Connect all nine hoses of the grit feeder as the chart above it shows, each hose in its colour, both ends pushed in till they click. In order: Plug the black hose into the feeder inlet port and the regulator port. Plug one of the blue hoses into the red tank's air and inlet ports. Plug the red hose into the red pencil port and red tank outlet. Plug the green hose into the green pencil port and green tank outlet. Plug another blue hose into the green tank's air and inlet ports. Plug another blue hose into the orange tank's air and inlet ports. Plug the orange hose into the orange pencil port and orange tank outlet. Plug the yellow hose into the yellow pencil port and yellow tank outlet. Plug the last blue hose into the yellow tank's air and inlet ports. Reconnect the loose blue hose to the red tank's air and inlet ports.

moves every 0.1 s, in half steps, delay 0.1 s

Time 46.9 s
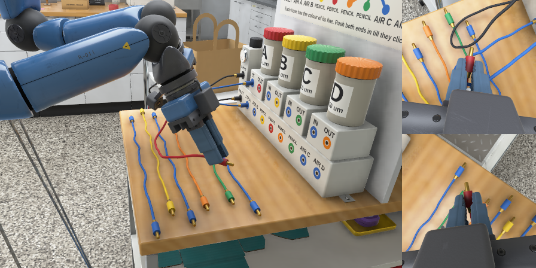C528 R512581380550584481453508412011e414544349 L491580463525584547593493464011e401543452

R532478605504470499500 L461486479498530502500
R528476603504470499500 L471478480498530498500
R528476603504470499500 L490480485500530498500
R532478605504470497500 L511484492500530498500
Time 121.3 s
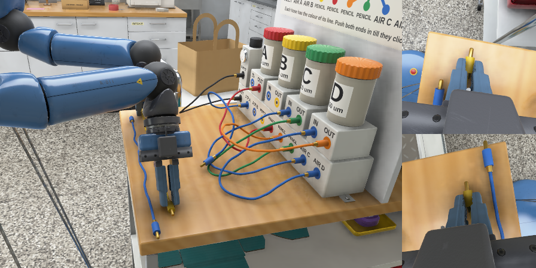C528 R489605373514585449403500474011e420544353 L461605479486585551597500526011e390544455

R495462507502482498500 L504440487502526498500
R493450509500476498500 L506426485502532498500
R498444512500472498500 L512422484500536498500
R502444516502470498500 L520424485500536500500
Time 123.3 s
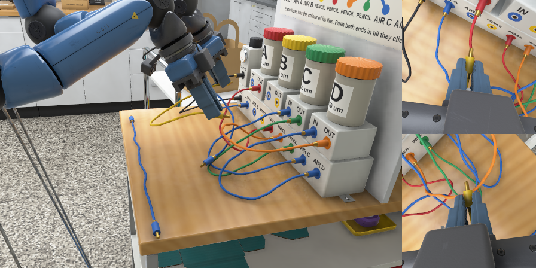C528 R511571405553585495476510403011e423544356 L519571454548585521548495412011e414540451

R542500541504470499500 L561514506498528498500
R544500540504470499500 L552524509498522498500
R546500538504470499500 L529548504500514500500
R545500536504470499500 L510570499
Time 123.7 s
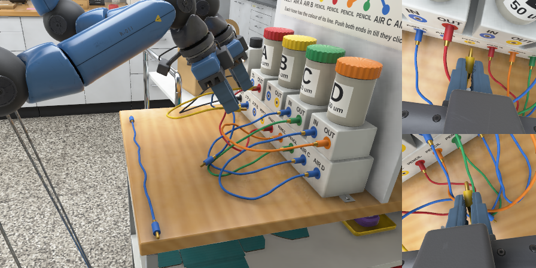C528 R521571414553585509499511401011e430543361 L534574454552585509528493404011e424537453

R541500535504472499500 L503578495
R537500531502474500500 L501576496
R527500523502480500500 L504562497
R518500516502488500500 L506542499
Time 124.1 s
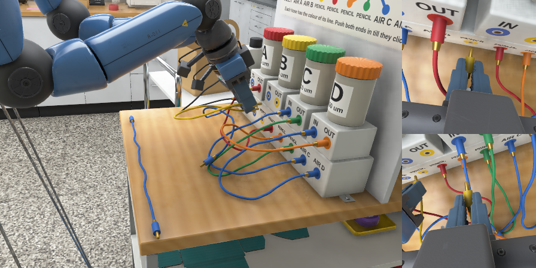C528 R530571422549584522520513403011e437541365 L536590454552585508526494404011e425537453

L504522499
hold
hold
L498498500
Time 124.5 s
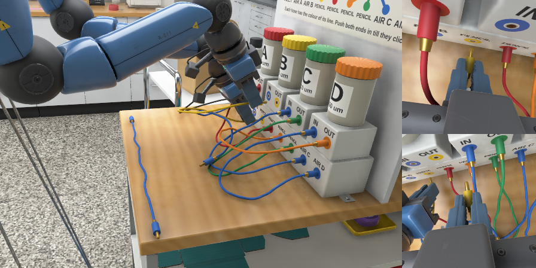C528 R533572424548584525525514404011e440540366 L537596454552585508526494404011e427536453

hold
hold
L511500505
L519500507498500502500
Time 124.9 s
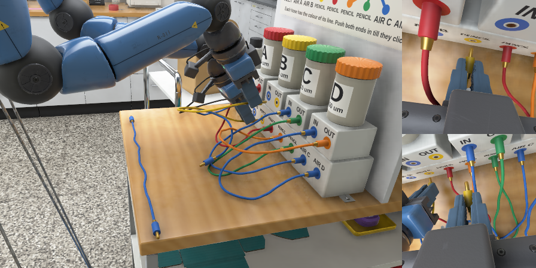C528 R533571424548584525525514404011e439540366 L537596454552585508526494404011e427536453

L525498507
L525498505
L529496508
L532494510
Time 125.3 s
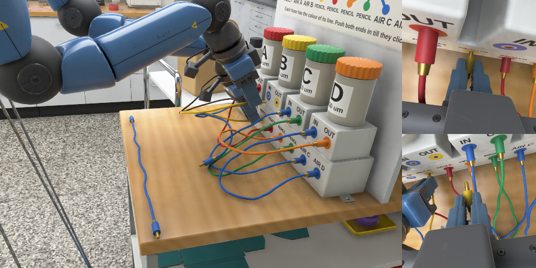C528 R532571423548584525525514404011e439540366 L541596455551586508526493404011e432533453

R504502501 L529494508
L525496507
hold
hold
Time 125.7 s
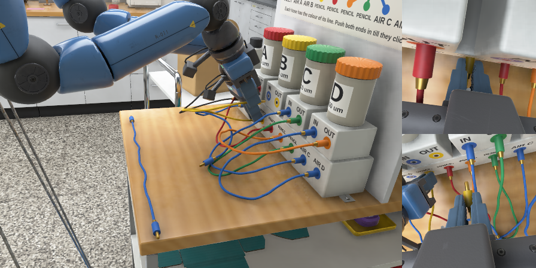C528 R532571423548584525525514404011e439540366 L542596455549587507526493404011e435531453

hold
L513496504
L504496501501500494510
L502496502501500496506
hold
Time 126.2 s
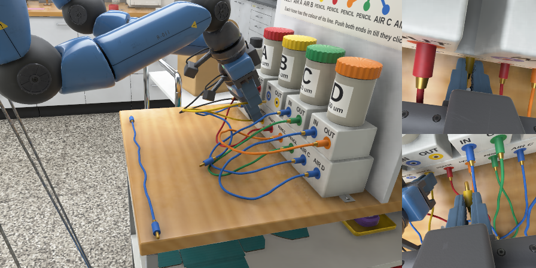C528 R532571423548584525525514404011e440540366 L542596455550586507526493404011e434532453

L500498500
L496496499
L481484496500498498500
L467470494501498496500
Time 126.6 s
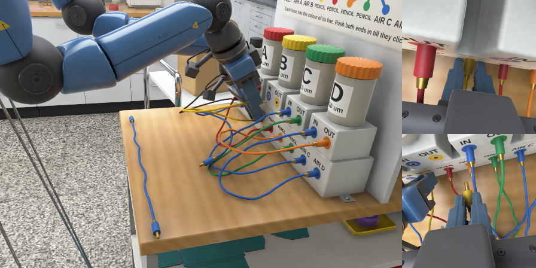C528 R533571424548584525525514404011e440540366 L543596455551585508525493404018e433532453

L450448491502494498500
L438430490502490500500
L431430499502486500500
R498498502 L425442514502482502500
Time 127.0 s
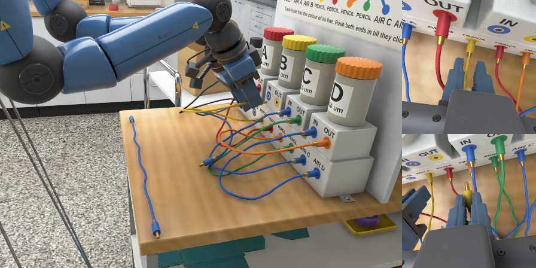C528 R533572424548584525525514404011e440540366 L532585454552585511530494405017e422538453

R499500520 L422462535502480502500
R501502540 L424478549502480502500
R505506554 L440488547500482502500
R510514559500498500500 L458494534500486502500
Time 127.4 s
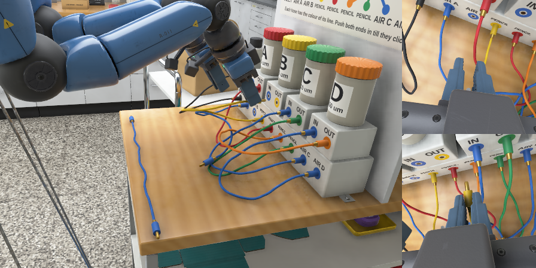C528 R533572428548584525525514404011e441539368 L515575460550585519543495410017e408542454

R518522546 L478498517
R528528525500500500500
R532522512
R527510506
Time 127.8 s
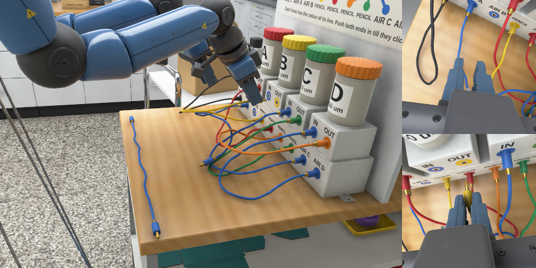C528 R537576438548584525526514404011e446536374 L509574465548585522548496413017e404543454

R515500504
R504498501
hold
hold
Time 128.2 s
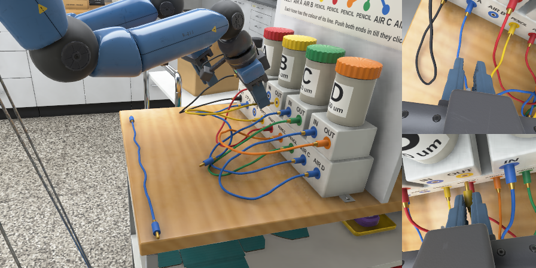C528 R541578439548584525526514404011e449534375 L510574464548585522548496413017e404543454

R508498501
R517500504
R523498507
R525498507
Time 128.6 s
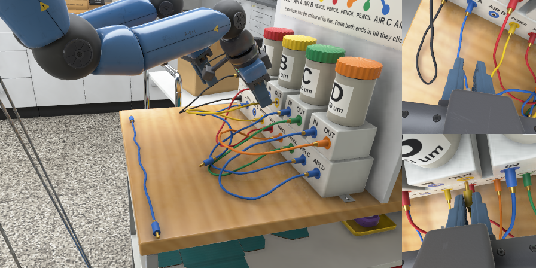C528 R543578439548584525526514404011e451533376 L510574464548585522548496413017e404543454

R527496508
R531494508
R529494508
R525496507 L506504501500500500500
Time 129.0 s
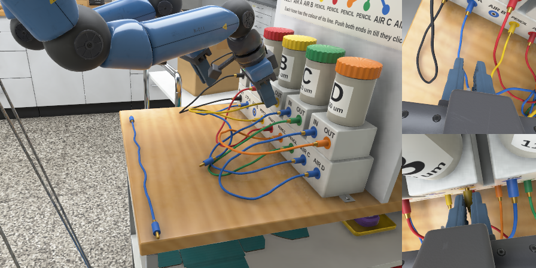C528 R546577440546585525526514404011e455531379 L509574464548585523548496413017e404543454

hold
hold
L504502501
hold
R513496504
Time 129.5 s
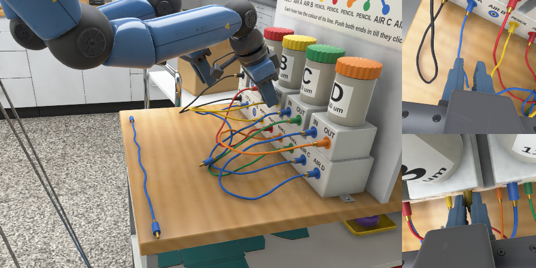C528 R546577440546586525526514404011e456530379 L509574464548585523548496413017e403543454

R504496501501500494510
R502496502501500496506
hold
hold
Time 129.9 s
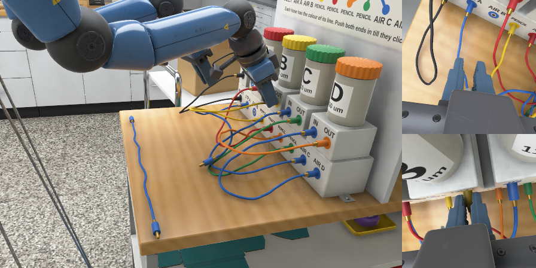C528 R546578440547585525526514404011e454531378 L510574465548585522548496413017e404543454

R496498499 L498498500500498500504
R481488495500502498500 L492500501500494500500
R466480488500506498500 L484504500500490500500
R454476474500516498500 L474508500500482500500
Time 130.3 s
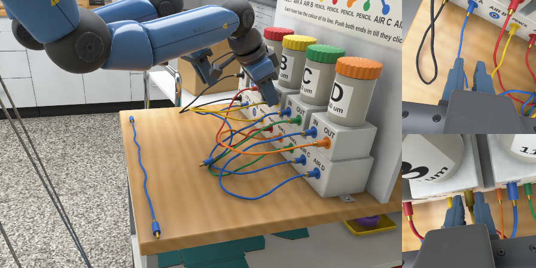C528 R546577440548584525526514404017e453532378 L510574465548585523549496413017e403543454

R446478459498526500504 L466510501502476500500
R446488445496534501500 L460514501502472502500
R455496434496536501500 L458514500500472502500
R460502429496536501500 L458514500500470500500
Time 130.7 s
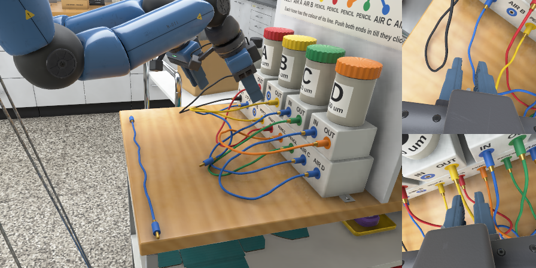C528 R534572431552584515508512401017e443537372 L502577465543585532564497423021e399543454

R462506426496536501500 L458516500500470500500
R461508425496536501500 L458514500500470502500
R461506423496538501500 L456514500500470502500
R461506425496538503500 L456514500500470502500
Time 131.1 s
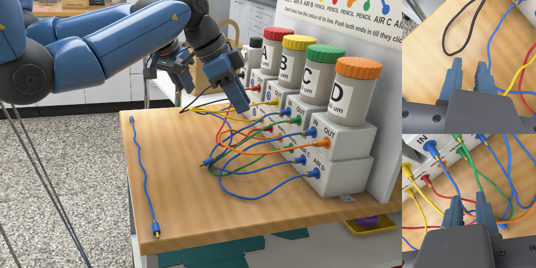C528 R526572417554584500484510402021e435541366 L494580465535585539578497438021e395544454

R461506425496536503500 L458514500500470502500
R459506425496536501500 L457514498500470502500
R460508427496536501500 L457514498500472500500
R458514431496536503500 L456514500500472500500
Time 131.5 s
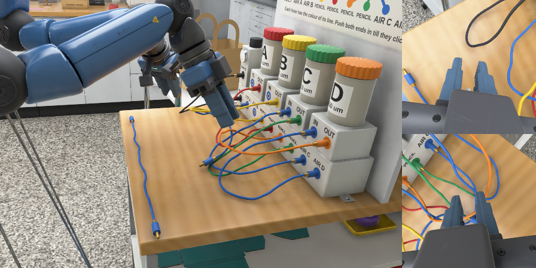C528 R516574399550585482455508411021e427543359 L483583464523585547592498460021e392544454

R453520434496536503500 L455514498500470502500
R451526438496536503500 L455514498500470502500
R450530442496536503500 L455514498500470502500
R448532443498536502500 L457516498500470502500
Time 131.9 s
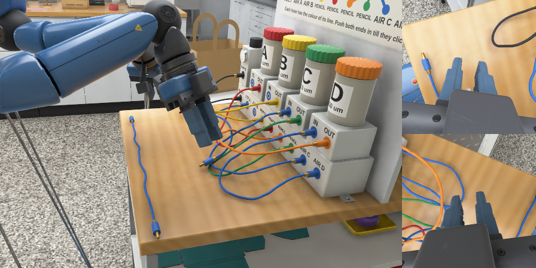C528 R507577385543585469434506425021e421544354 L474586464513585551598498479021e389544455

R446534445498536502500 L457516498500470502500
R446534447496536503500 L457516498500470502500
R446534447497536505500 L459518497500470500500
R449536450499534504500 L466522499500474500500
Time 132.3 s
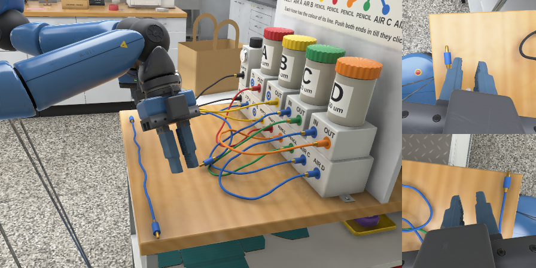C528 R494586371529585456414503448021e414544349 L463590464498585553600499505021e388544455

R456538456498532502500 L472524500500476502500
R467536468498526502500 L480520499500480502500
R481530478500518502500 L488514500500486500500
R493516491500510500500 L494508501
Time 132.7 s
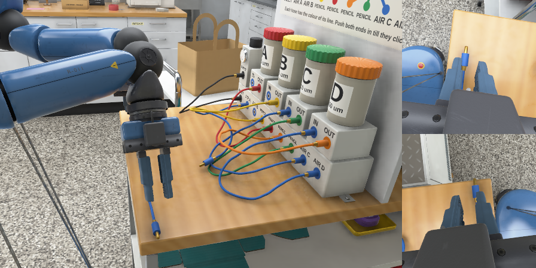C528 R485594362516585449405500470021e410544346 L457595463488585552597500523021e387544455

R498504498
hold
hold
R501520494500498502500 L497518506
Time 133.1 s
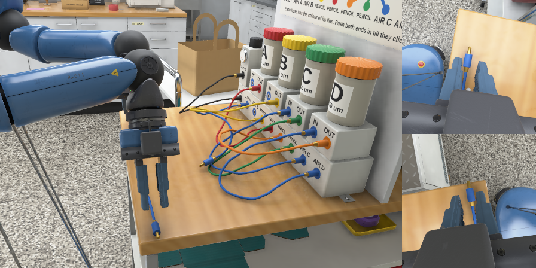C528 R484596361514585449403500475021e410543346 L456596463487585551597499526021e387544455

R502538488 L496536513498500502500
R501536492 L497536508
R500526498 L500528502500500500500
R500518500 L500518500
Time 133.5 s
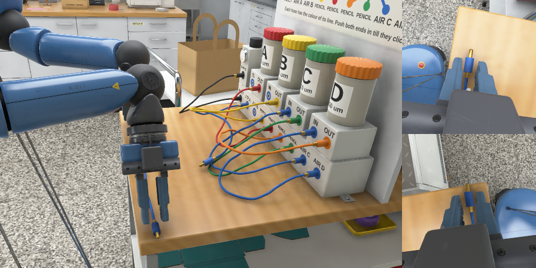C528 R484603359513585449403499474021e409543346 L455603465486585551597501526021e387544455

R500510502 L500508500
L500504498
hold
hold
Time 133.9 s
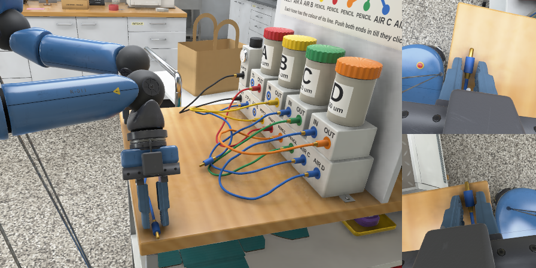C528 R484605359514585449403500474021e410544346 L456605465486585551597500526021e387544455

R500502500500500500479 L500500500500500500479
hold
hold
hold
hold
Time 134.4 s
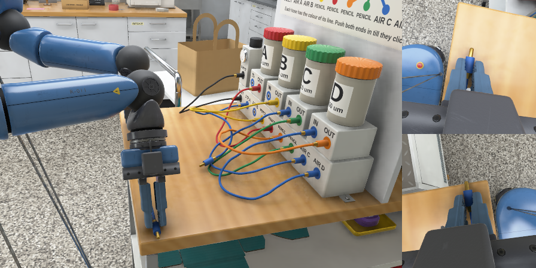C528 R484605359514585449403500474012e410544346 L456605465486585551597500526012e387544455

hold
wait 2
R496486501500494500500 L497484496500508500500
R495470505502486498500 L499462490500518498500
R495450509502480498500 L502442486499526496500
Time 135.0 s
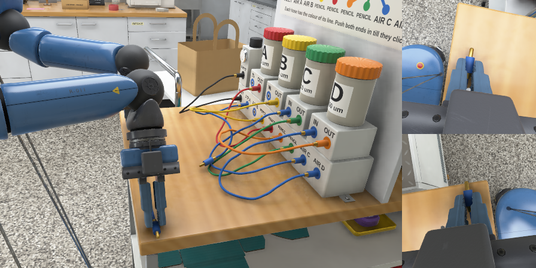C528 R484604359515585449404500472011e409543345 L455603465487585552597500524011e386544456

R496436513500476498500 L506428485501532496500
R502428518501474496500 L514424486501536496500
R507428521501472496500 L520426487500536498500
R514434528502470498500 L533434491500536498500
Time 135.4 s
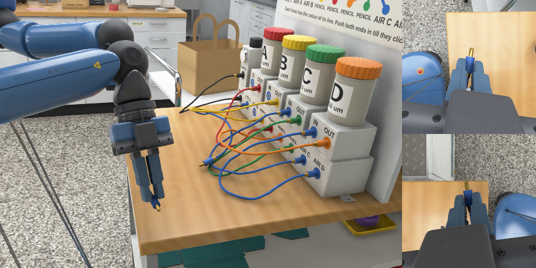C528 R483590362525585454411503455011e405543341 L457589462503585553600497500011e380543458

R517444534502470498500 L546446496499536496500
R522454543502470498500 L559462500499538496500
R525466551502470498500 L569476505499538496500
R528478561504470497500 L578486510497536496500
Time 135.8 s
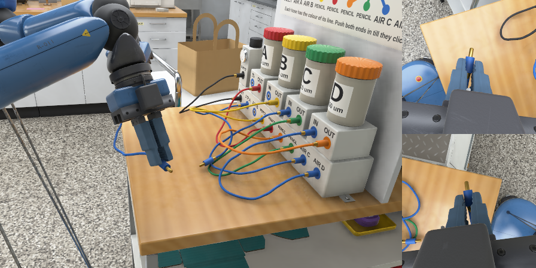C528 R487578370537585462423505436011e406543341 L466577460519585549596494472011e381544457

R530486569504470497500 L582490511497536496500
R532490570504470497500 L582492511497538494500
R532490570504470497500 L582492511497538494500
R532490568504470497500 L580492511497536496500
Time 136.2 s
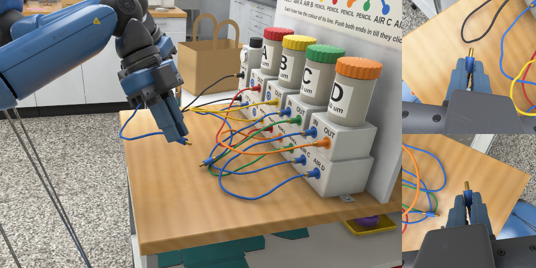C528 R493574384546585474440508420011e411544345 L484574463534585540584491446011e388544455

R530488571506470497500 L580492509497536496500
R530490571504470497500 L580492507497538494500
R532492568504470497500 L580492509497538494500
R535492568504470499500 L580492509495538497500
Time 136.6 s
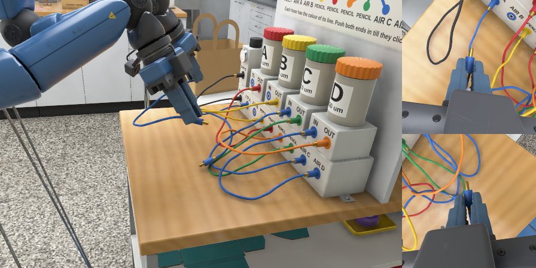C528 R500572400552584487460511409011e417544351 L502572465546585527565488425011e398543454

R537494568504470499500 L578492510495536497500
R539496565506470499500 L574498512497534496500
R541498563506470499500 L568504513498532498500
R543500563504470499500 L560512512496528499500
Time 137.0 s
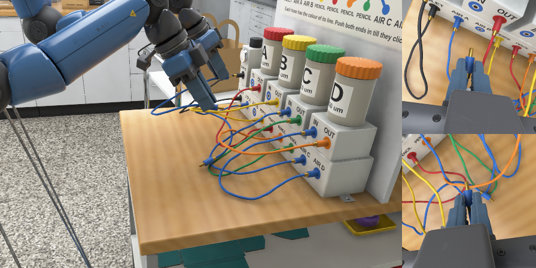C528 R507571413554584500479513403011e424543358 L518571467553584512544485412011e411541456

R545502563504470499500 L550524509496522499500
R545500563506470499500 L531548502498514500500
R543500561506472499500 L513570492
R540500557504472499500 L504578487
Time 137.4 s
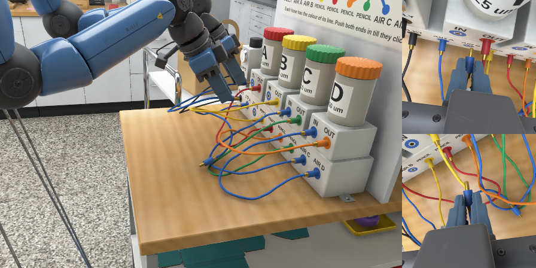C528 R519571429552584517505517402011e432541365 L531577469555584499526483405011e420538459

R535500550504474499500 L502576486
R527500537504482499500 L505562489
R517500524502488500500 L507544495
R510500513 L504522497
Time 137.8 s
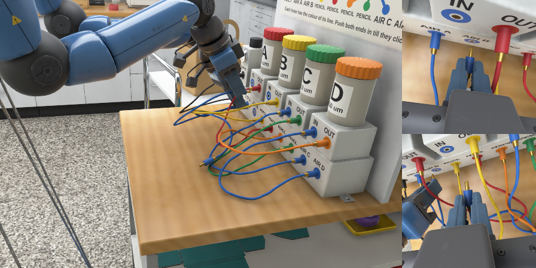C528 R526571440548583528522519404011e440539371 L532592467555584499525483405011e421538458

R503500504500498500500
R498498500
hold
hold
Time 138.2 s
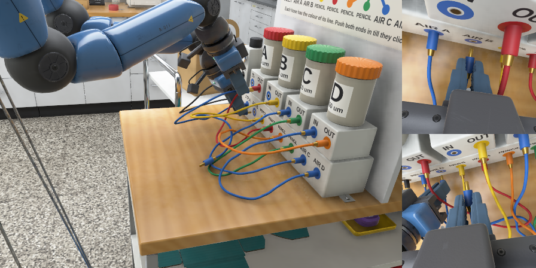C528 R528571442547583530526520405011e442538372 L533596467555584499525483405011e422538458

hold
L510500503
L521500505
L525498507
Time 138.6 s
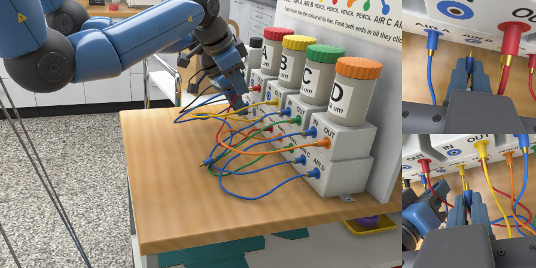C528 R528571442547583530526520405011e441538372 L533596467555584499526483405011e423537458

L525498507
L529496508
L532494510
L532494510
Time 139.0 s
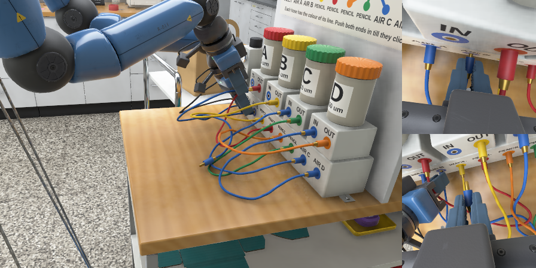C528 R527571442547583530526520405011e441538372 L538597468554584499526483405011e429535459

hold
hold
hold
hold
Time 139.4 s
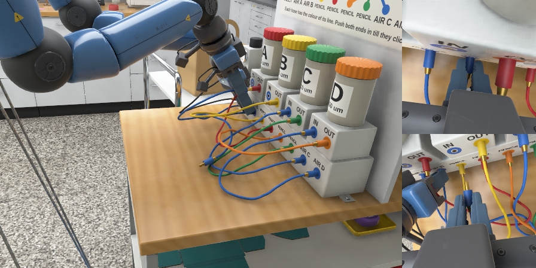C528 R527571442547583530526520405011e441538372 L539596468552585499525483405011e430534460

L513496504
L504496501501498494510
L502496500501500494506
L502496500501500496500
hold
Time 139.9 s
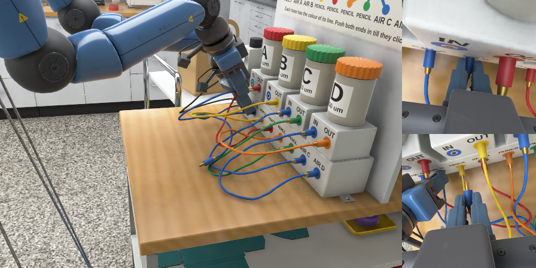C528 R528571442547583530526520405011e442538372 L539596468554584499525483405011e428535459

hold
L502498500
L500496500
L486486498
